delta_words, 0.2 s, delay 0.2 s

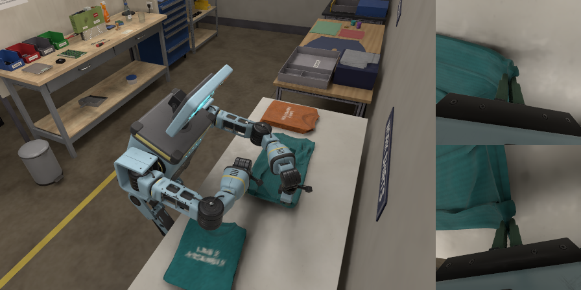R 100 1136 1008, 10 98 18, -36 21 -91, 7. L 293 1137 925, 8 98 17, -41 19 -89, 5. Base. Camera 2013, -2 64 77, 100 3 0

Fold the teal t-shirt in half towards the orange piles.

R right 10 up 51 away 26 tipnear 1 cw 1 tipleft 1 close 1 L right 9 up 51 away 25 tipnear 1 tipleft 1 close 5 B500500500
